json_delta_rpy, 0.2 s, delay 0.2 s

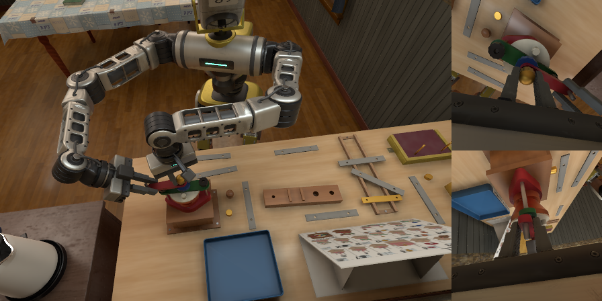R 527 -92 216, -25 66 -71, -93 -36 0, 22. L 496 -14 238, 0 0 -100, 61 -79 0, 24. Base. Camera 776 206 827, -55 -16 -82, -22 97 -4

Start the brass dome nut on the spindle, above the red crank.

{"left": {"position": {"x": 0.1, "y": 0.0, "z": 0.0}, "rotation": {"roll": -0.3, "pitch": 0.3, "yaw": -22.4}, "grip": 0.00}}
